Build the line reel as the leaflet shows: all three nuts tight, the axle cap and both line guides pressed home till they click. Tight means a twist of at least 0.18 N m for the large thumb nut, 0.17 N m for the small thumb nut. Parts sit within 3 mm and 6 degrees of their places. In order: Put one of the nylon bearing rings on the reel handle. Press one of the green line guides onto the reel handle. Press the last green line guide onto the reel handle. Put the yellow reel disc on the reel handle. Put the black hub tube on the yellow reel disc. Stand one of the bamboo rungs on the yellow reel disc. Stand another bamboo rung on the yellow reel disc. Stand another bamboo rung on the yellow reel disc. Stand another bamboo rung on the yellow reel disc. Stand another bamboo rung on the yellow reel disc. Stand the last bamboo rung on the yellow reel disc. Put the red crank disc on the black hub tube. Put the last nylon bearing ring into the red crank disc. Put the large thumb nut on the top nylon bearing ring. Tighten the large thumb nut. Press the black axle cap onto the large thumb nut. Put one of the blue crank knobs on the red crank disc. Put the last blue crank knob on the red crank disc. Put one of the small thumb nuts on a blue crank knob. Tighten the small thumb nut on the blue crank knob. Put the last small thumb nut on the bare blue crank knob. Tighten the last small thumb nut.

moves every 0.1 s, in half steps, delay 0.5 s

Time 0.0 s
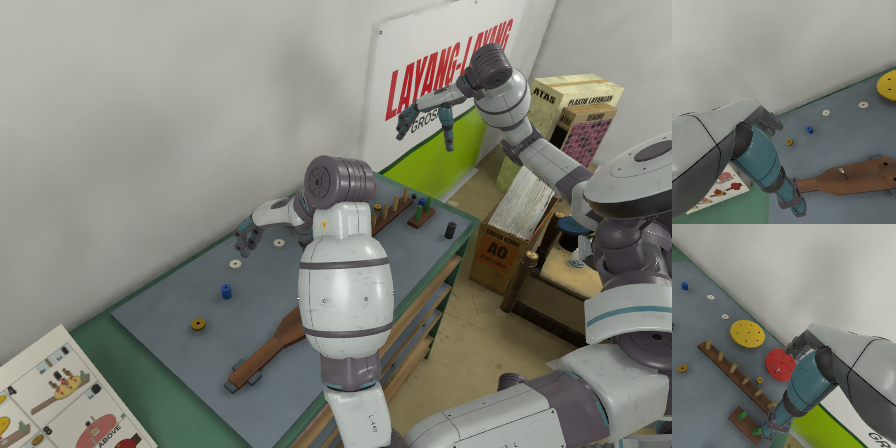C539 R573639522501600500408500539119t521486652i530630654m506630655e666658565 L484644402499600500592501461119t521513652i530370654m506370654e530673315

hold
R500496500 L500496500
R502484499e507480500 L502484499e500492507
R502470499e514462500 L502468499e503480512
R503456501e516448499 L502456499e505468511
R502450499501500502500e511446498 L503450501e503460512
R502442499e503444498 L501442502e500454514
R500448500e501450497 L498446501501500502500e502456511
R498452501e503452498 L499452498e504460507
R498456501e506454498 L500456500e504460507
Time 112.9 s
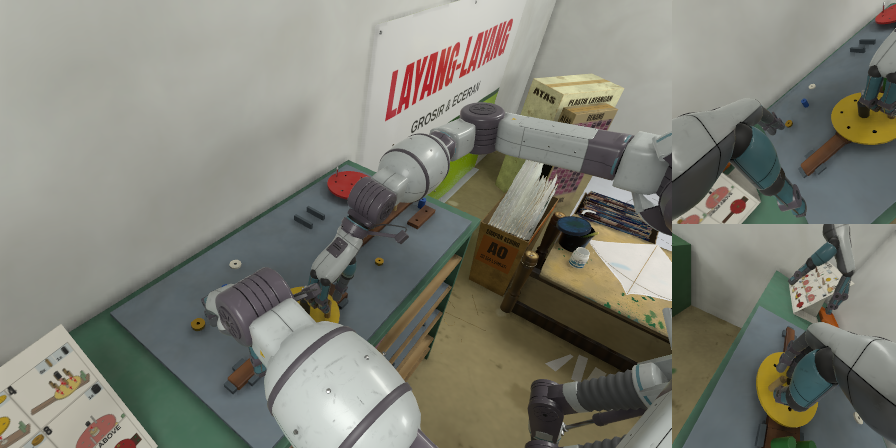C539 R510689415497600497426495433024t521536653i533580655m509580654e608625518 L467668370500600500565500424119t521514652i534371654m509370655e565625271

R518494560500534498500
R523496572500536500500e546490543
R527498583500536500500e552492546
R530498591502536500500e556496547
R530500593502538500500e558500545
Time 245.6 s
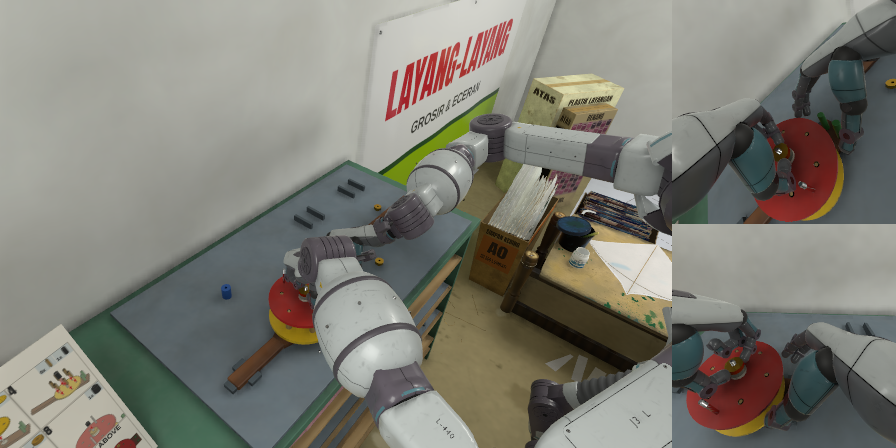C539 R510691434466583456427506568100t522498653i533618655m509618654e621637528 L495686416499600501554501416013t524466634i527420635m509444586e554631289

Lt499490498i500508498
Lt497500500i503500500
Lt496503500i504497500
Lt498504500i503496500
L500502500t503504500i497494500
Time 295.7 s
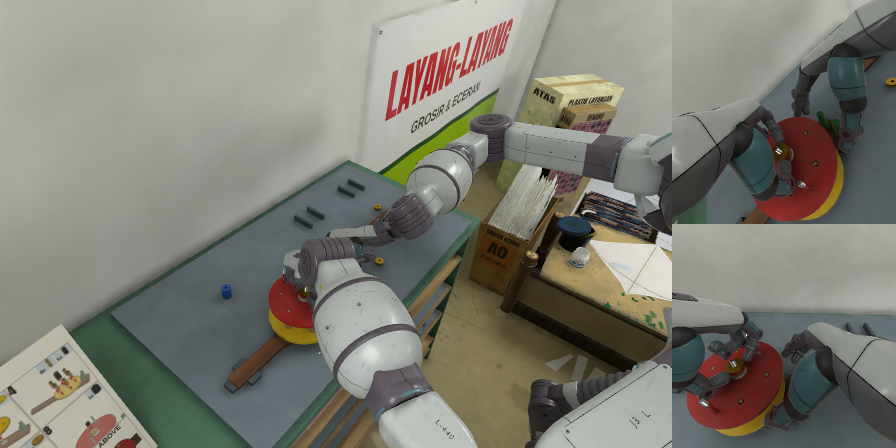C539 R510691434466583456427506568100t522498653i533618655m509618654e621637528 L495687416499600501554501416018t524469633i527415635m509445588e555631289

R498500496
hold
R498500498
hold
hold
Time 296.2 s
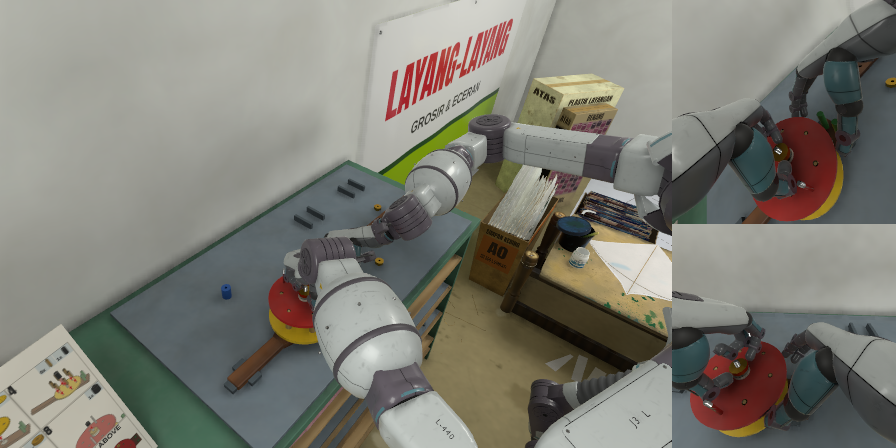C539 R509691432466583456426506567100t521498653i533618655m509618654e620637527 L495687416499600501554501416019t524469633i525414635m509445592e555631289

R500500498t501500500
hold
hold
Lt500497500i500503500
Lt500495500i500505500
R498500498
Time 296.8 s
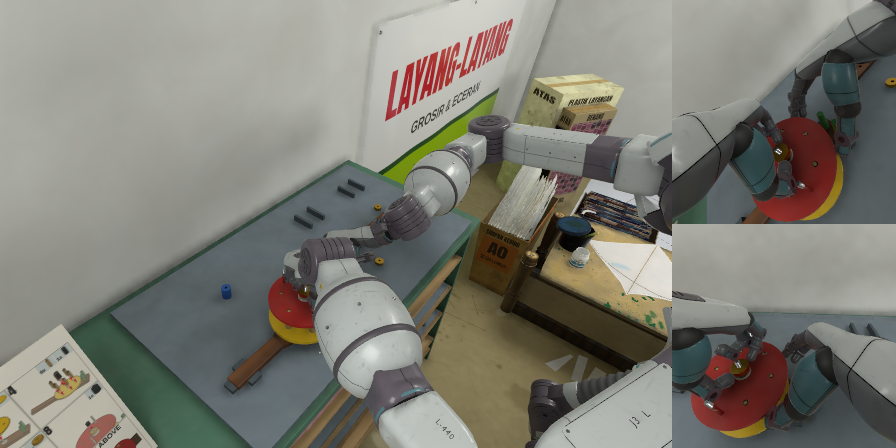C539 R509691432466583456426506567100t521498653i533618655m509618654e620637527 L495687416499600501554501416019t524469633i525414635m509445592e555631289

Lt500502500i501505500
Ri501499500 Li500500501
R500500498 Lt500500499i500501499
Rt502501500 Lt500496498i500503498m500500496
Lt500497499i500502499
R498500496 Li500502500m500500496
R498500498 L500500500m500500496
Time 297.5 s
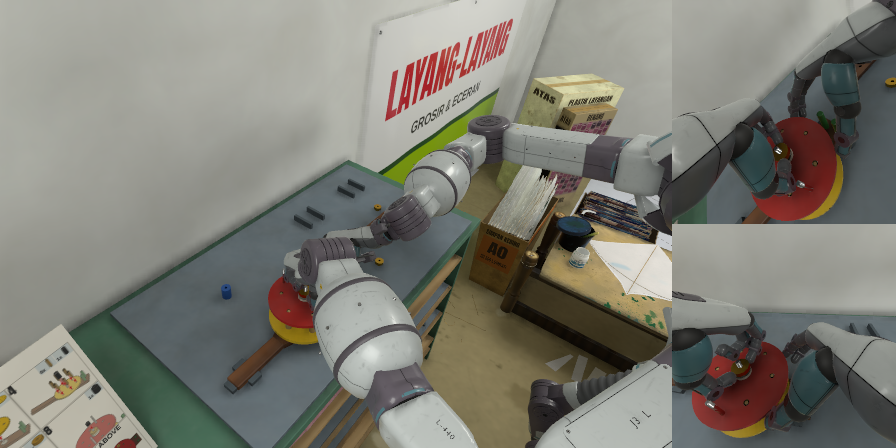C539 R508691432466583456426506567101t521497653i533619655m509618654e620637527 L495687416499600501554501416014t524467634i526418635m509445592e555631289

Rt502501501 Lt500498500m500500496
Li500503499
Lm500500498
Rt503502501
hold
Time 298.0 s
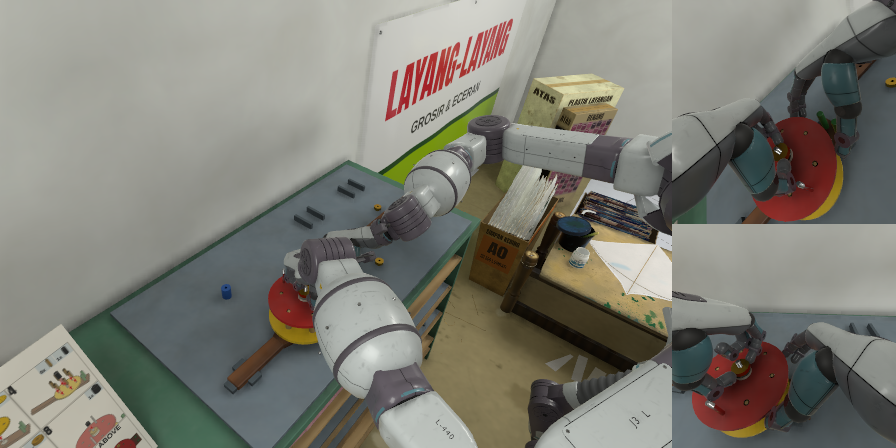C539 R508691432466583456427506568101t521497653i534619654m509618654e619637527 L495687416499600501554501416014t524467633i526419635m509445588e555631289

Ri500498501
Rt502500500
Rt501503500i500496500m500498500
Rt500507501i500495500m500496500
Rt500510501i500495500m500495500
Rt501507501i500496501m500498500
Rt502505501i500495501m500499500
Rt503502500i500496500
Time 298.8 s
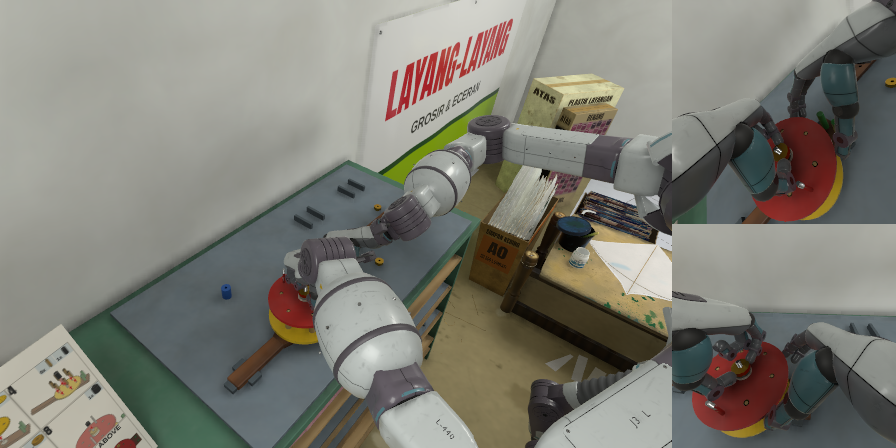C539 R508691432466583456426506567102t521496654i533619655m509618654e620637527 L495687416499600501554501416014t524466633i526419635m509445584e555631289

Rt503501500i500497500m500501500
Rt503500500
hold
Rm501501500 Lt501496499i501503499m500500501
Lt500502500i500496500m500500503
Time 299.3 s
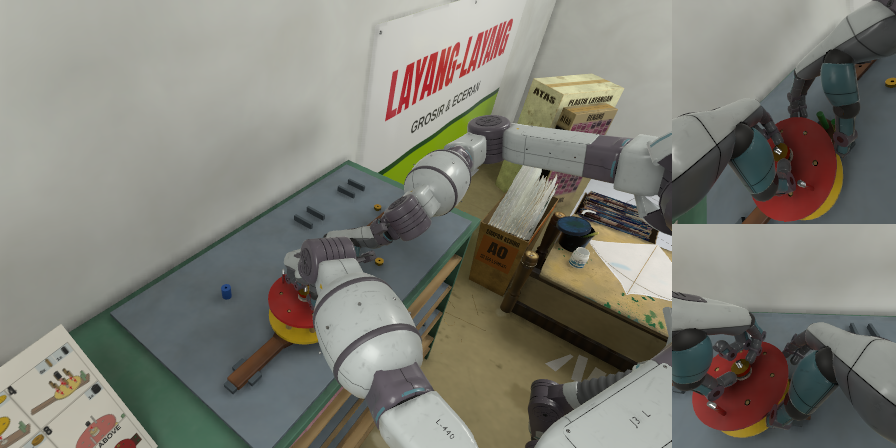C539 R508691432466583456426506567096t519499654i533618655m509614654e620637527 L495687416499600501554501416014t524466633i526419635m509445584e555631289

Lt500503500i500495500m500500504
Lm500500504
Lm500500503
Lm500500503
Lt500499500i500501500
Lt500497499i500504499m500499502
Lt501494499i501508499
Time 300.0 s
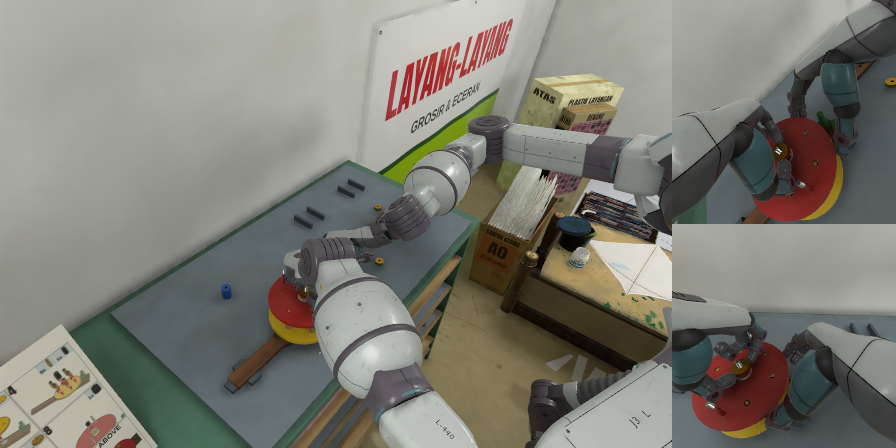C539 R508691432466583456427506568098t520497653i533617654m509615654e620637527 L495687416499600501554501416018t524469633i526416635m509445587e555631289

Lt501491498i501510498
Lt499492498i501508498m500500501
Lt498493498i502507498
Lt497493498i503507498
Lt496492498i505507498
Lt494491498i505508497
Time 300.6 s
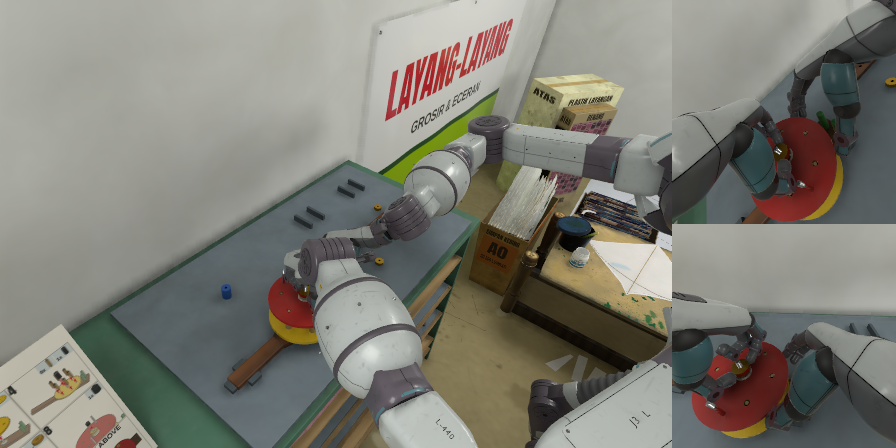C539 R508691432466583456426506568098t520497653i533617654m509615654e620637527 L495687416499600501554501416014t524467633i526419635m509445591e555631289

Lt494490498i505509497m500500501
Lt495489498i504509497
Lt497489498i503509498
Lt499489498i502509498
Lt497498500i504501500
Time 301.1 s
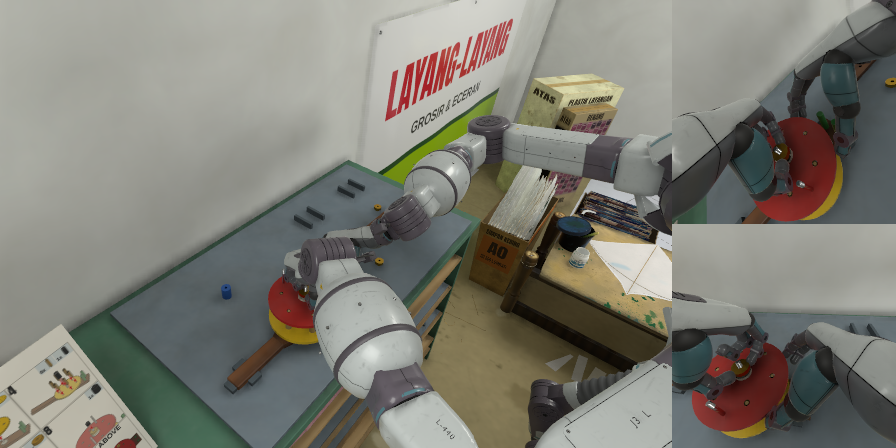C539 R508691432466583456427506568098t520497653i533617654m509615654e620637527 L495687416499600501554501416012t520465633i530421635m509445592e555631289

Lt496501500i504497500
Lt496503500i503495500
Lt500504500i499494500
Lt508505500i493493500
Lt514505500i487493500
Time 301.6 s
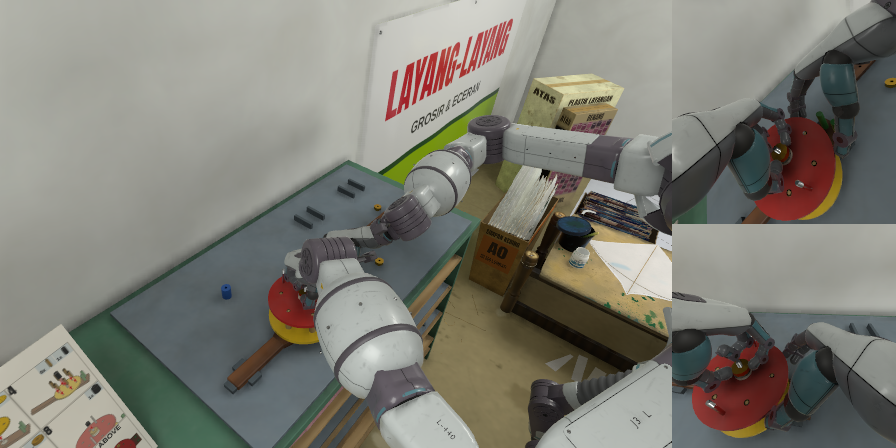C539 R508691432466583456427506568098t521497653i533617654m509615654e620637527 L495687416499600501554501416005t509461633i540426635m509445593e555631289

Lt515504500i486495500
Lt510501499i490500499
Lt505497499i496506499
Lt502492498i500510498
Lt500491498i501510498
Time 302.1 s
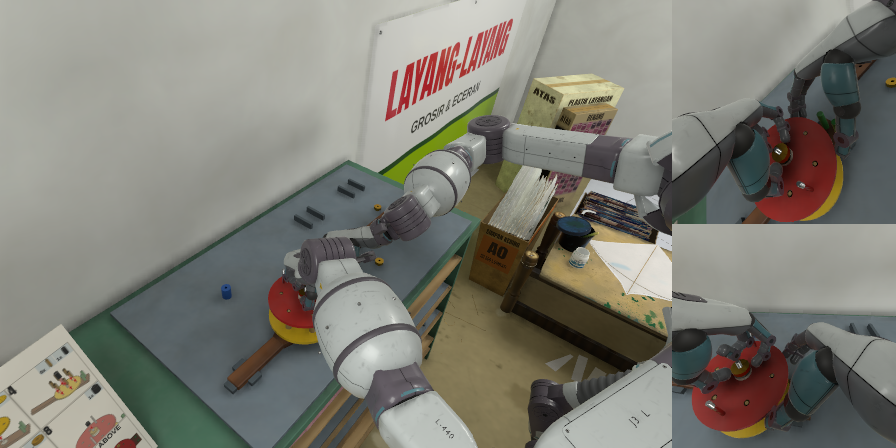C539 R508691432466583456426506568098t521497653i533617654m509615654e620637527 L495687416499600501554501416014t511466634i538418635m509445593e554631289

Rt501502500i501499500 Lt499492498
Lt498493498i503507498
Lt497492498i504507498
Lt496492498i506508498
Lt495491498i505509497
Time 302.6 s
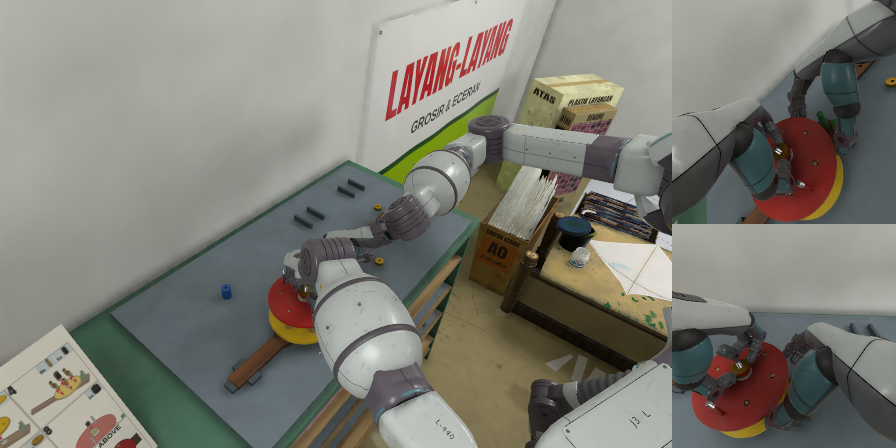C539 R508691432466583456426506568098t521497653i533617654m509615654e620637527 L495687416499600501554501416013t523466633i526420635m509445593e555631289

Lt495489498i505509497
Lt496489498i503509497
Lt498489498i502509498
Lt496497500i503502500
Lt496500500i503499500
R498500496 Lt495502500i503496500
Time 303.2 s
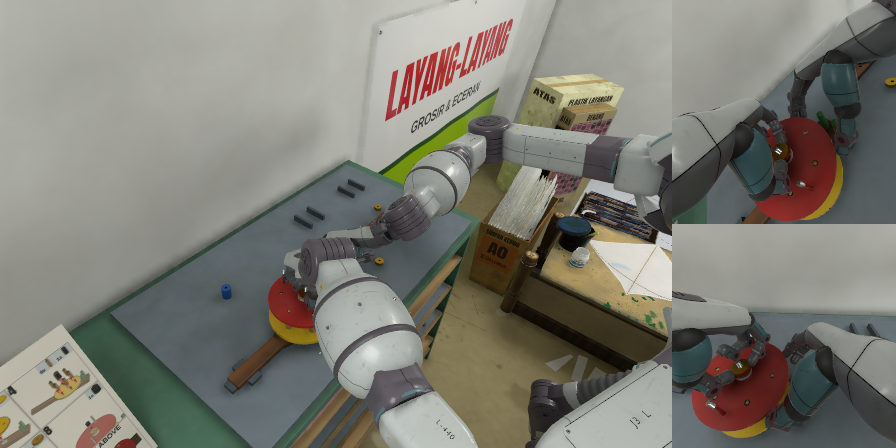C539 R508691432466583456426506568098t520498653i533618654m509615654e620637527 L495687416499600501554501416011t517465634i533422635m509445593e555631289

Lt499503500i502496500
R500500498 Lt505504500i496494500
R500500498 Lt512505500i489493500
Lt516505500i486494500
Lt513503500i489498500
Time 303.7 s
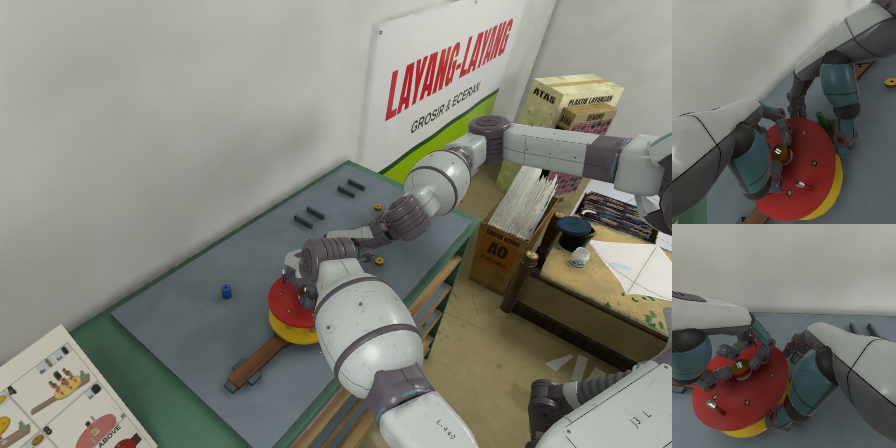C539 R508691432466583456427506568098t520498653i533618654m509615654e620637527 L495687416499600501554501416006t508462634i541425635m509445593e555631289

Lt507498499i494503499
Lt502494498i498508498
Lt501491498i500510498
Lt499492498i501508498
Lt498492498i502507498
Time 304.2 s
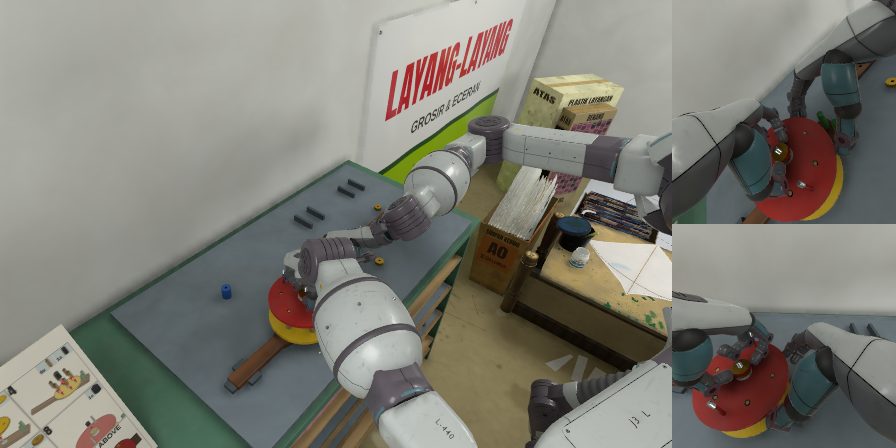C539 R508691432466583456427506568098t520498653i533618654m509615654e619637526 L495687416499600501554501416017t517467634i532416635m509445593e555631289

Lt497492498i504507498
Lt496492498i505508498
Lt495491498i506508498
Lt495490497i505509497
Lt496489497i504509497
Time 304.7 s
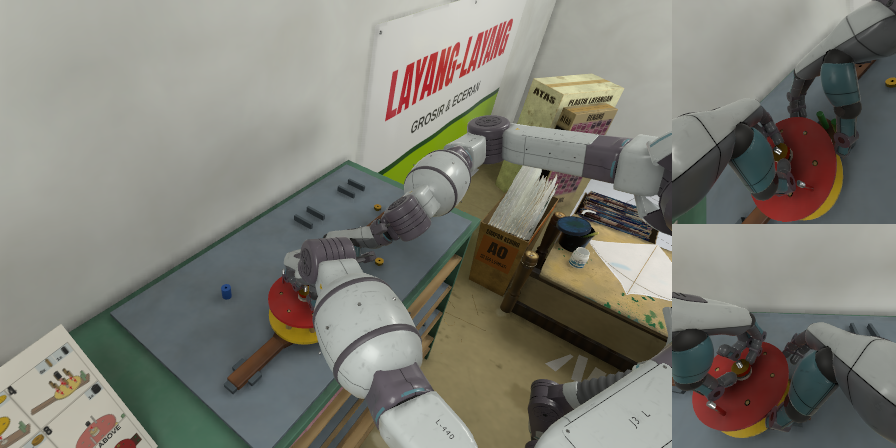C539 R508691432466583456427506568098t520498653i533618654m509615654e619637526 L495687416499600501554501416014t523466634i526420635m509445593e555631289

Lt497488497i502509497
Lt498489498
Lt496498500i503500500
Lt496502500i504497500
Lt497503500
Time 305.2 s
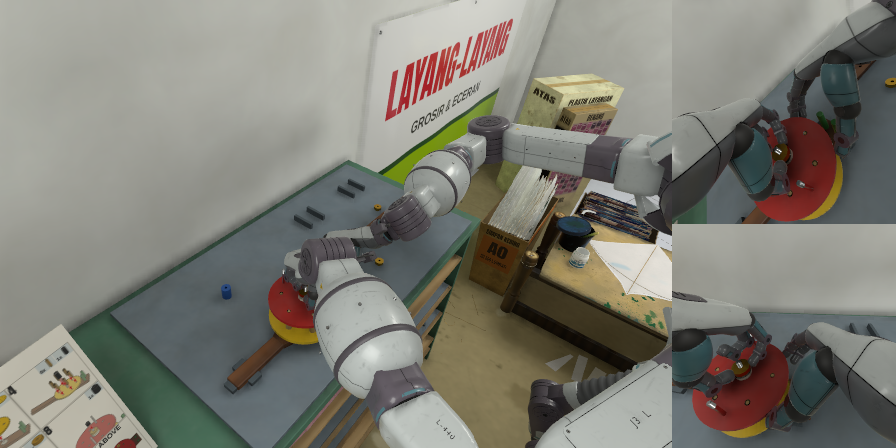C539 R508691432466583456427506568098t520498653i533618654m509615654e619637526 L495687416499600501554501416011t515465634i535422635m509445593e555631289

Lt502504499i499494500
Lt509505500i492493501
Lt515505500i486493500
Lt514504500i486496500
Lt509500499i492501499
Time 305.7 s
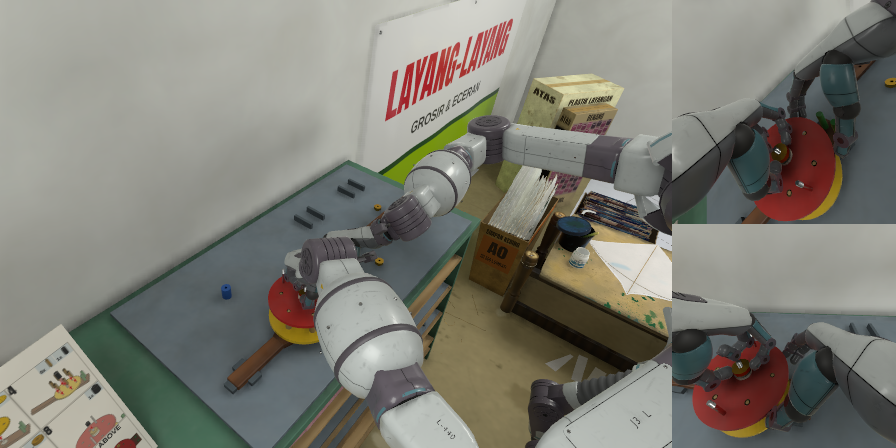C539 R508691432466583456427506568098t520498653i533618654m509615654e619637526 L495687416499600501554501416007t508462634i541425635m509445593e555631289

Lt504496499i497506499
Lt502492498i500510498
Lt500492499i501509498
Lt499492499
Lt497492499i503507498
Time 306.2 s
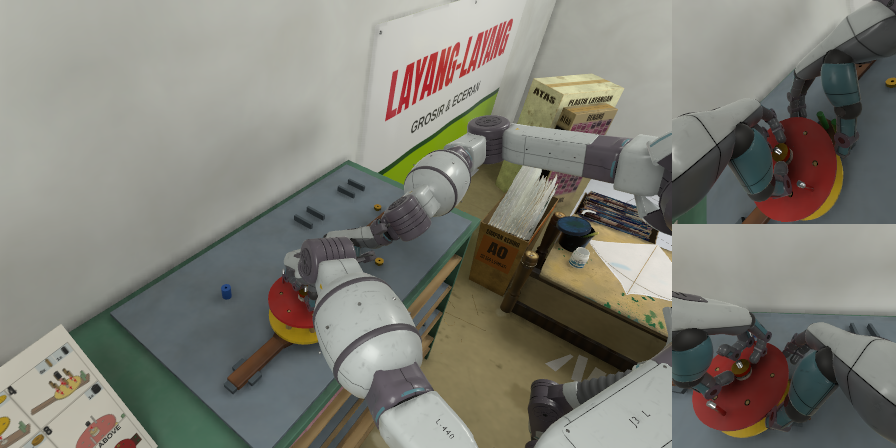C539 R508691432466583456427506568098t520498653i533618654m509615654e619637526 L495687416499600501554501416017t520468633i529415635m509445593e555631289

Lt496492498i504507498
Lt495491497i505508497
Lt495490497i505509497
Lt495489498i505510497
Lt496489498
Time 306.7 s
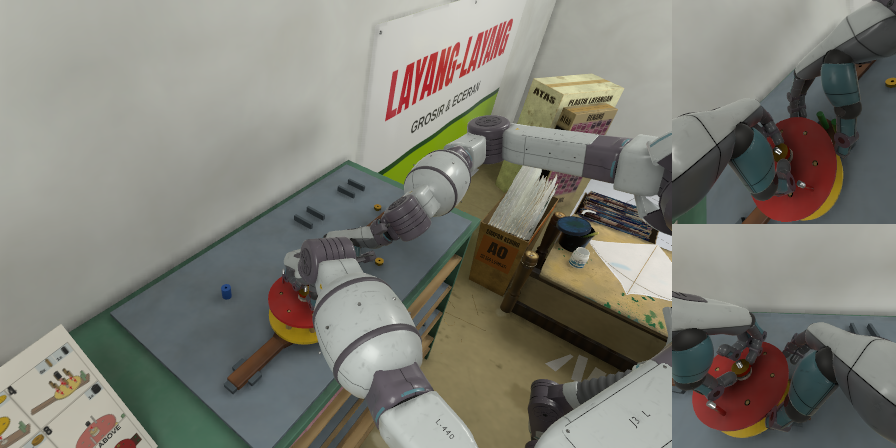C539 R508691432466583456427506568098t520498653i533618654m509615654e619637526 L495687416499600501554501416014t523466634i527420635m509445593e555631289

Lt498489498i502509498
Lt496497500i503502500
Lt496500500i504499500
Lt496502500i504496500
Lt499504500i501495500
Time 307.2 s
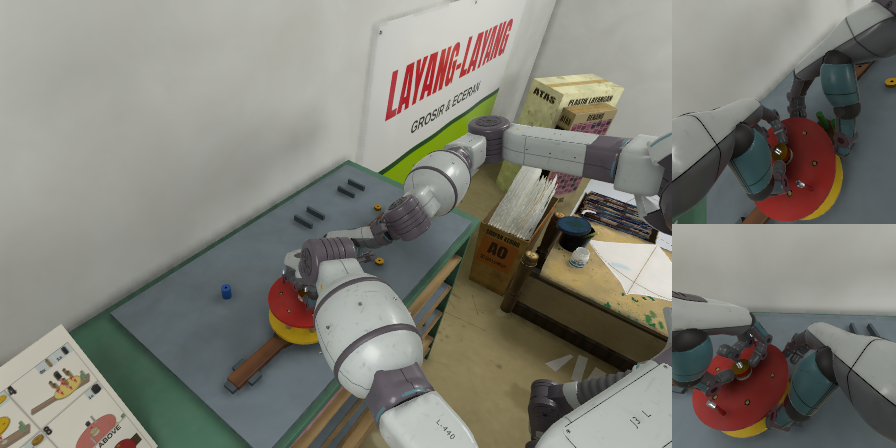C539 R508691432466583456427506568098t520498653i533618654m509615654e619637526 L495687416499600501554501416010t514464633i535423635m509445593e555631289

Lt506505500i494493500
Lt514506500i488493500
Lt516504500i486495500
Li490499499
Lt506497499i495504499
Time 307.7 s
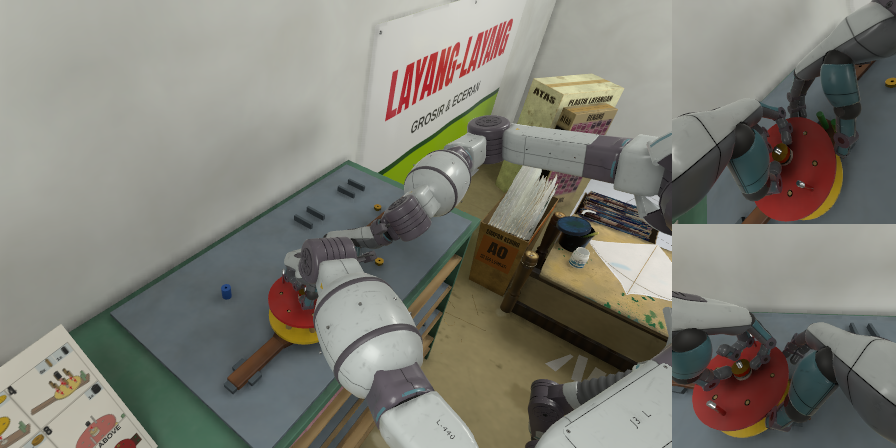C539 R508691432466583456427506568098t520498653i533618654m509615654e619637526 L495687416499600501554501416007t507462634i542424635m509445593e555631289

Lt502493498i498509498
Lt501491497i500510498
Lt499492498i501508498
Lt498492498i503507498
Lt496492498i504507498
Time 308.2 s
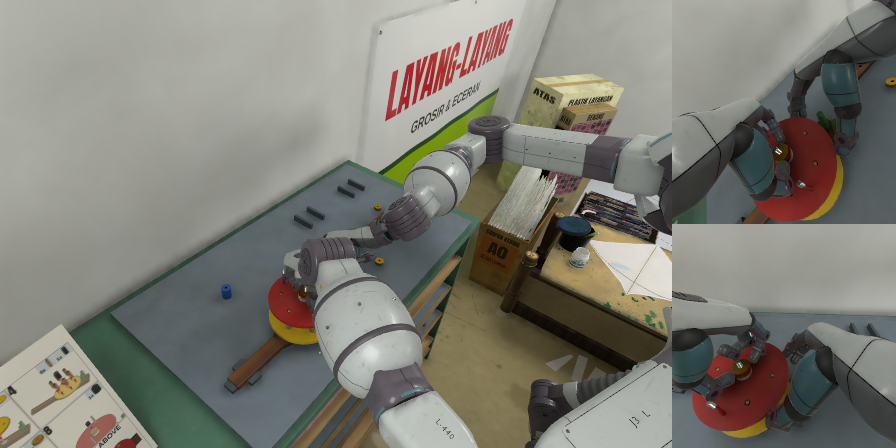C539 R508691432466583456427506568098t520498653i533618654m509615654e619637526 L495687416499600501554501416018t522469634i528415635m509445593e555631289

Lt495491498i505508498
Lt494490497i505509497
Lt495489497i505509497
Lt495488497i504509497
Li502509498
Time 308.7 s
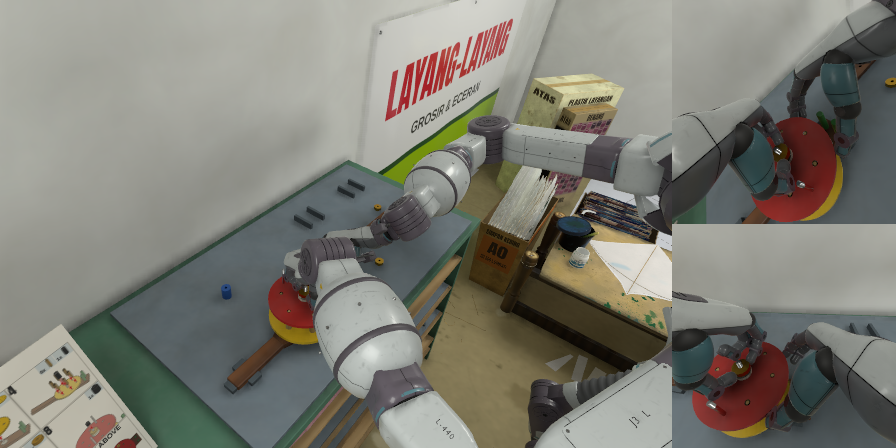C539 R508691432466583456427506568098t520498653i533618654m509615654e619637526 L495687416499600501553501416014t523466634i527420635m509445593e555631289

Lt498489498i501508498
Lt495499500i504500501
Lt494501499i504496500
Lt496503499i503495500
Lt503504499i497493500
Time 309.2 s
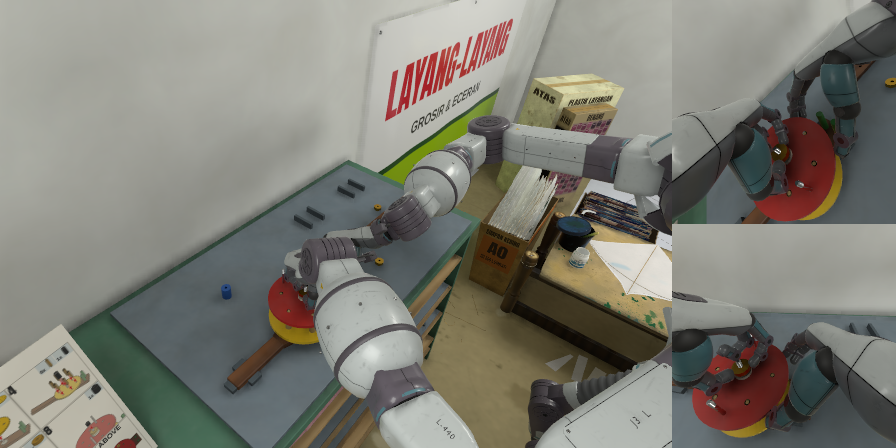C539 R508691432466583456427506568098t520498653i533618654m509615654e619637526 L495687416499600501554501416009t514463634i537424635m509445593e555631289

L500502500t511506500i491493500
Lt515505500i485493500e498492500
Lt513503500i487497500
Lt508499500i493502500
Lt504495499i498507499
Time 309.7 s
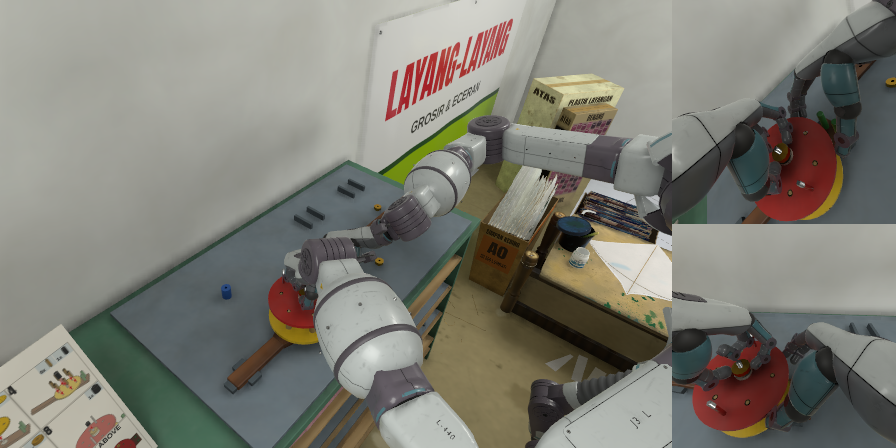C539 R508691432466583456427506568098t520498653i533618654m509615654e619637526 L495687416499600501554501416008t506462633i543423635m509445593e555631289

Lt501492499i500510498
Lt499492498
Li502507498
Lt497493498i503507498
Lt496492498i505507497
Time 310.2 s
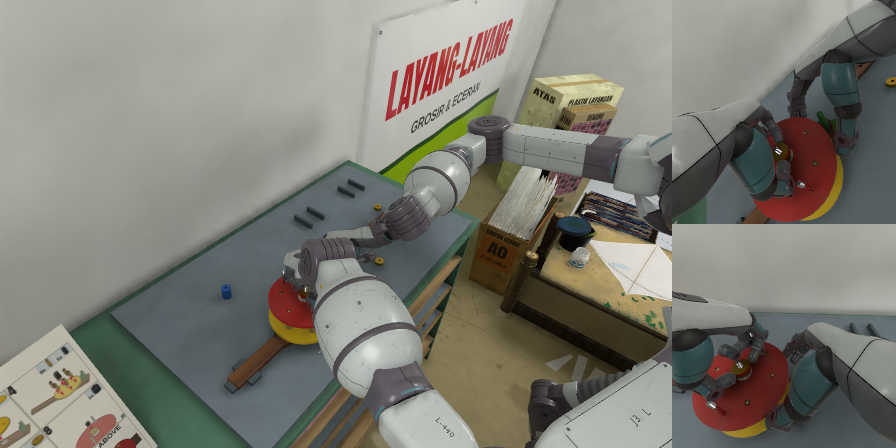C539 R508691432466583456427506568098t520498653i533618654m509615654e619637526 L495687416499600501554501416017t523468633i527416635m509445593e554630289

Lt494491498i505508497
Lt494490498i506509497
Lt495490498i505509498
Lt495489498i503509498
Li501509498
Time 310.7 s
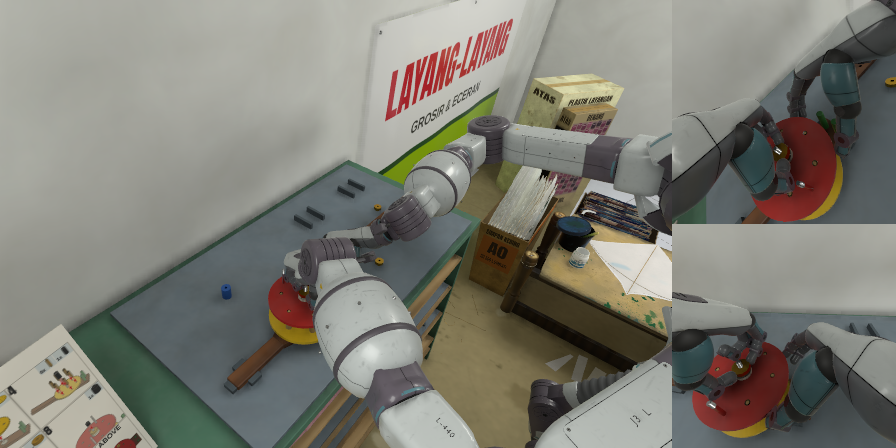C539 R508691432466583456427506568098t520498653i533618654m509615654e619637526 L495687416499600501554501416012t523465633i527420635m509445593e554630289

Lt499492498i500506498
Lt498497499i502502499
Lt495501499i503497500
Lt495503499i503496500
Lt501505500i499494500
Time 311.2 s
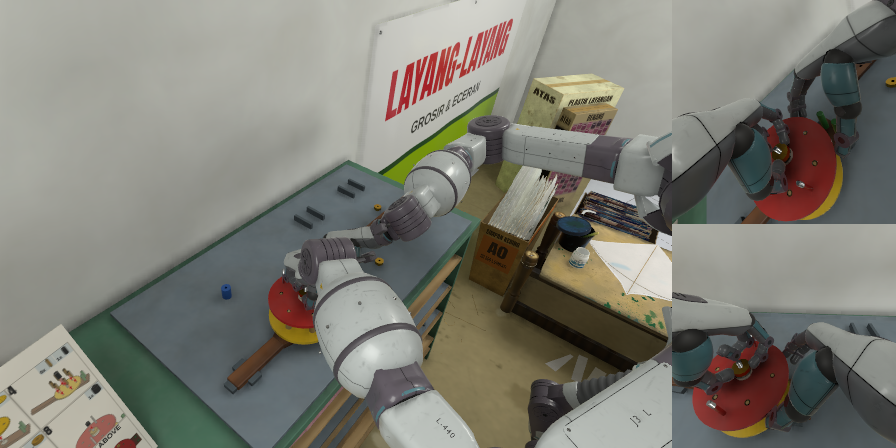C539 R508691432466583456427506568098t520498653i533618654m509615654e619637526 L495687416499600501554501416007t513462634i538424635m509445593e554630289

Lt509506500i492492500
Lt515505500i486493500
Lt514504500i486495500
Lt499500500i501500500
Lt503502500i497498500m500501500
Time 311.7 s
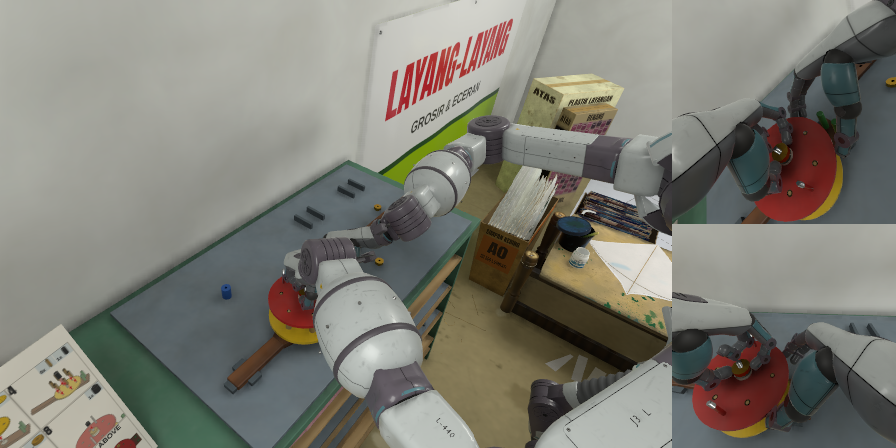C539 R508691432466583456427506568098t520498653i533618654m509615654e619637526 L495687416499600501554501416007t507462633i542424635m509445593e554630289

Lt503502500i497498500
Rt502501501i500497501 Lt506500500i495500500
Li497501500
Ri501498501m500501500 L498498500
Rt502501500
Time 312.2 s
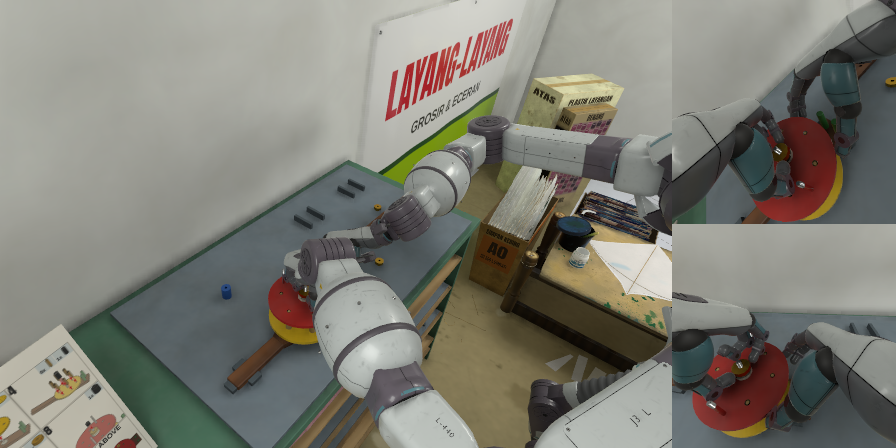C539 R508691432466583456427506568098t520498653i533618654m509615654e619637526 L495687416499600501554501416018t521469634i529415635m509445593e554630289

hold
Rt502500500 Lt500499500i500502500
Lt500495500i501505500
hold
Lt500501499i501505500
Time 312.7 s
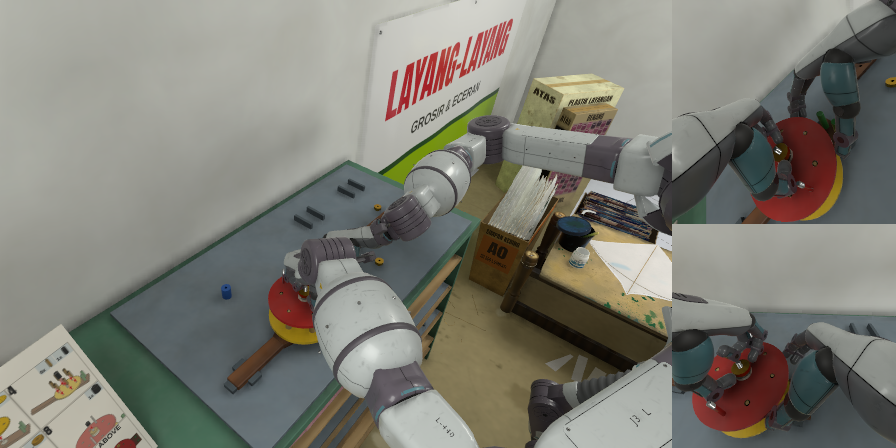C539 R508691432466583456427506568099t520497653i533618654m509615654e619637527 L495687416499600501554501416018t524469634i525415635m509446593e554630289

R500502498 Lt500498498i500503498
Lt501490495i502510495m500500497
Lt502482493i503516492m500501496
R500500498 Lt501487495i502512495
Lt501487496m500500496
Lt501485495i502514494m500500496
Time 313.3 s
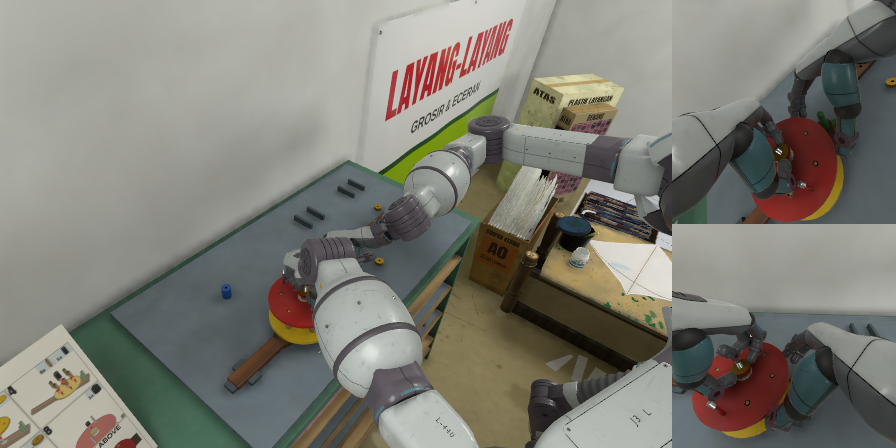C539 R508691432466583456427506568100t520497653i533618655m509616654e619637527 L495687416499600501554501416014t524467634i526419636m509446593e554630289

Lt501483494i503516493m500500496
Lt501481492i503518492m500500496
Li504518491m500500496
L500500500500502500500m500500496
L500500500500510500500t501481492m500500496
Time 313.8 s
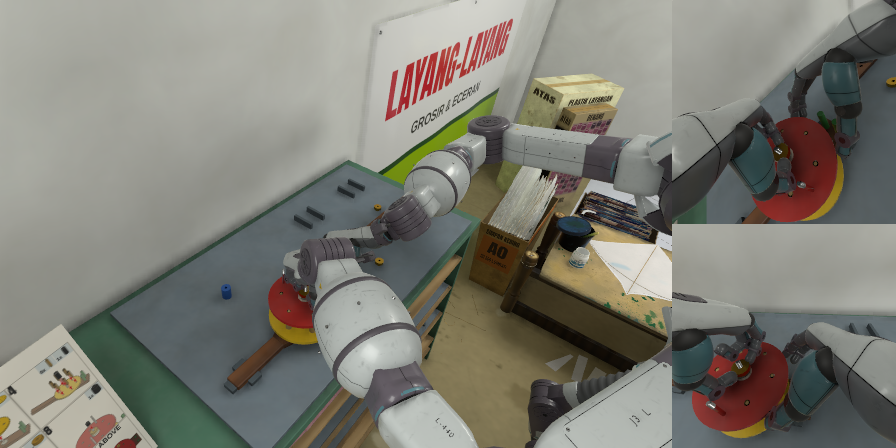C539 R508691432466583456427506568100t521497653i533618655m509616654e620637527 L494687416499600501554501416012t525466633i526421634m509446589e554630289

L500500502500520500500
L500500502500524500500t502481492m500499498
L500498502500524500500
L502500502500524498500
L502500502500526498500
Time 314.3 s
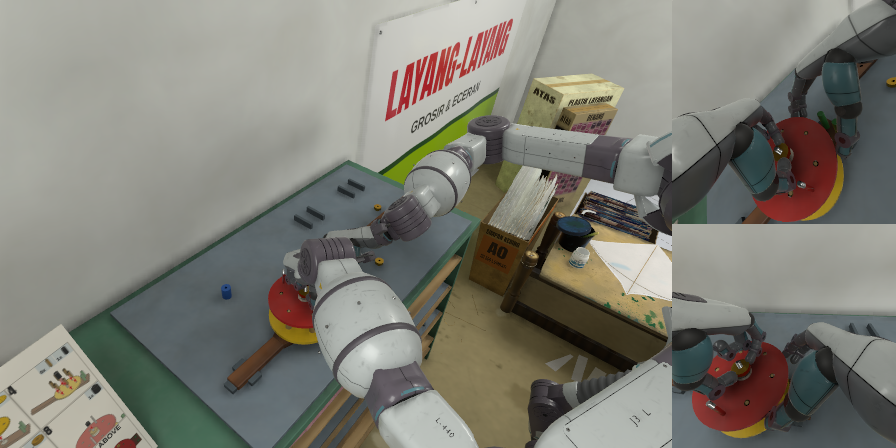C539 R508691432466583456427506568100t521497653i533618655m509616654e620637527 L494687416499600501554501416011t525465633i528421635m509446582e554630289

L500500502500526500500
L500500502500522500500
Rt500501500 L498498500498514500500
hold
hold
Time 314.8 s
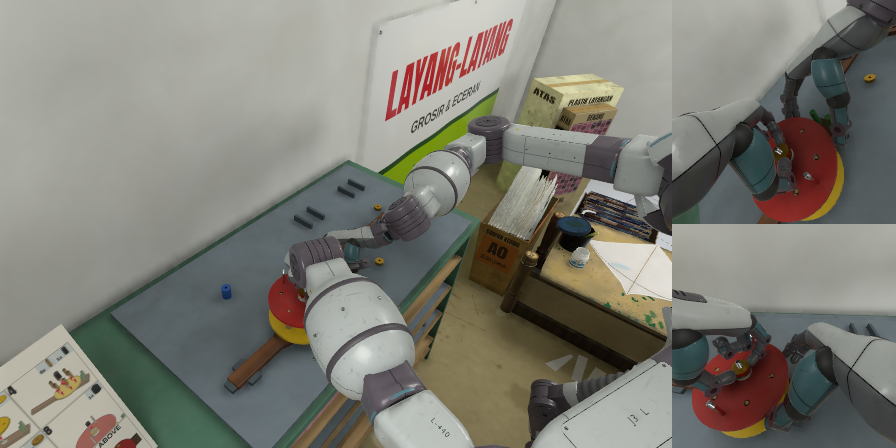C539 R508691432466583456427506568100t521497653i533618655m509616654e620637527 L494687416499600501536501407012t525465633i528421635m509445579e554631290

L496500499
hold
L496500499500508500500
L496500501500516500500
L496500501500520498500
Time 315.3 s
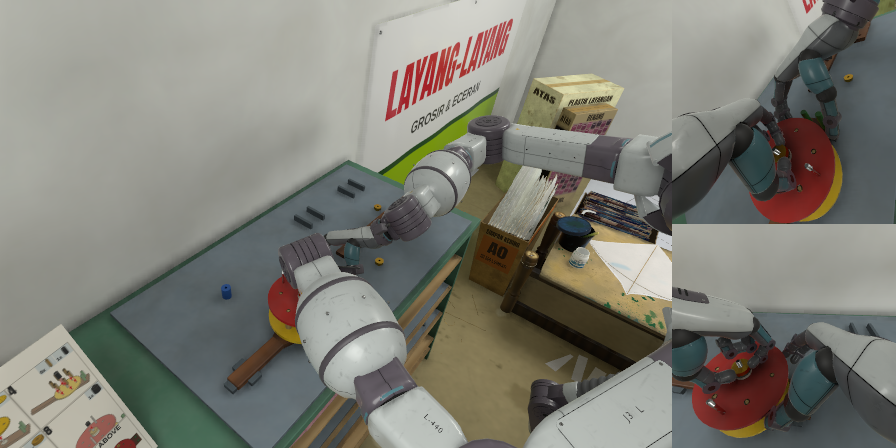C539 R508691432466583456427506568100t521497653i533618655m509616654e620637527 L495687417499600501521501402010t525464633i529423634m509445579e553632292

R498500496 L498500500500520498500
L496500501500514500500e495496509
R500502498
R500502498
L498500498
hold
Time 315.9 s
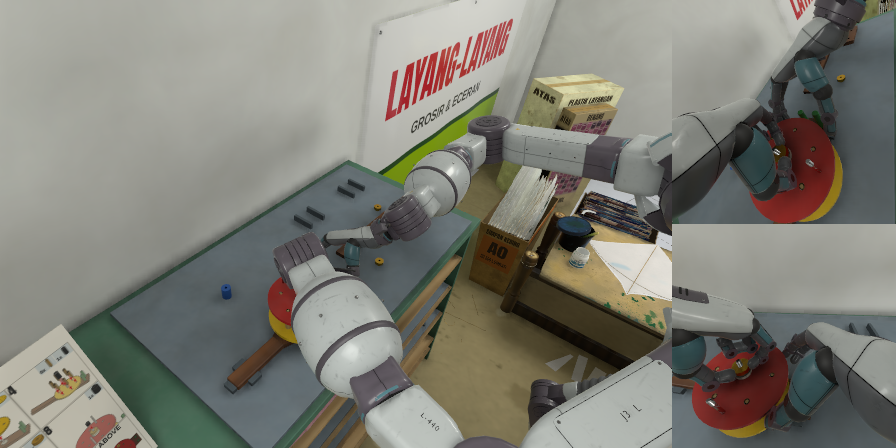C539 R508691432466583456427506568100t521497653i533618655m509616654e620637527 L495687417499600501512501401010t526464633i529423634m509445579e553633293

L498500498500508500500
L498500498500516500500
L498500500500520498500
L496500501500518498500
L496500501500512500500
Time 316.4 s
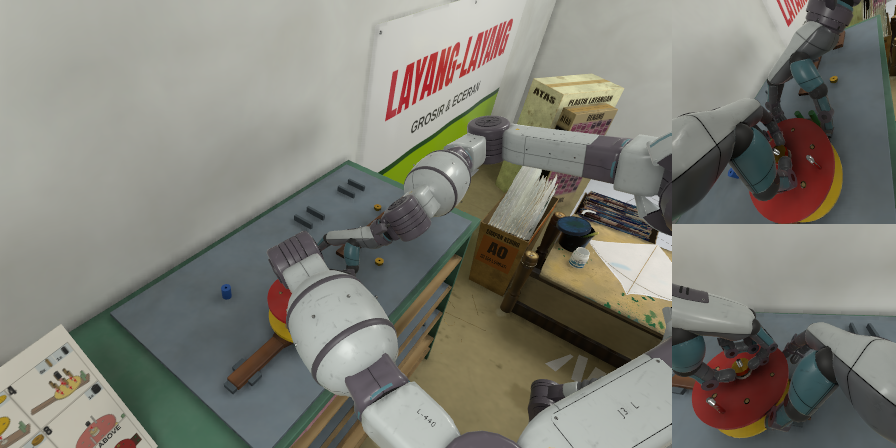C539 R508691432466583456427506568100t521497653i533618655m509616654e619638526 L495687417499600501506501400009t527464633i529423634m509445579e552632294

hold
hold
L498500498498508500500
L498500500498514500500
L498500500500516498500
